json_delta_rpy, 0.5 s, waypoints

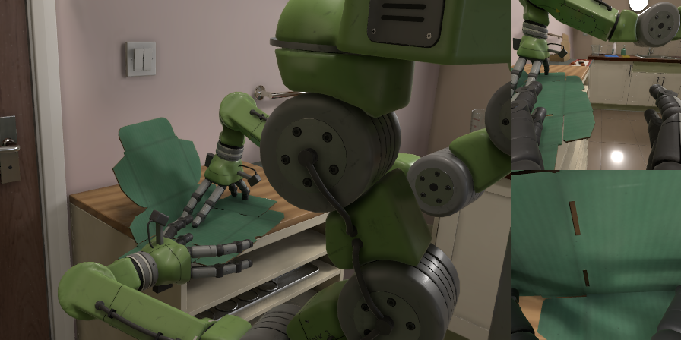R 694 -48 867, 19 7 -98, -41 91 -1, 126, tips 14 -102 126, 18 111 120, -18 103 128, -18 -102 129. L 451 104 928, 23 -97 1, -97 -23 1, 126, tips 18 74 146, 18 -74 147, -18 -74 147, -18 74 146. Base. Camera -285 562 1327, 77 -57 -29, -58 -81 5

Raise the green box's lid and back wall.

{"right": {"position": {"x": -21.6, "y": -33.8, "z": -14.0}, "rotation": {"roll": 2.2, "pitch": 2.2, "yaw": -16.9}, "thumb": {"thumb_x": 9.2, "thumb_y": 2.8, "thumb_z": 1.3}, "index": {"index_x": 0.0, "index_y": 0.3, "index_z": -4.6}, "middle": {"middle_x": 0.0, "middle_y": -0.3, "middle_z": 0.3}, "ring": {"ring_x": 0.0, "ring_y": -0.3, "ring_z": -0.2}}, "left": {"position": {"x": -10.4, "y": -23.3, "z": -5.0}, "rotation": {"roll": 0.3, "pitch": 0.1, "yaw": -3.9}, "thumb": {"thumb_x": 0.3, "thumb_y": -0.6, "thumb_z": 0.4}, "index": {"index_x": 0.0, "index_y": 1.0, "index_z": 0.0}, "middle": {"middle_x": 0.0, "middle_y": 1.0, "middle_z": 0.0}, "ring": {"ring_x": 0.0, "ring_y": -1.0, "ring_z": 0.0}}, "base": {"forward": -0.2, "left": -0.2, "turn_left": 0.0}}
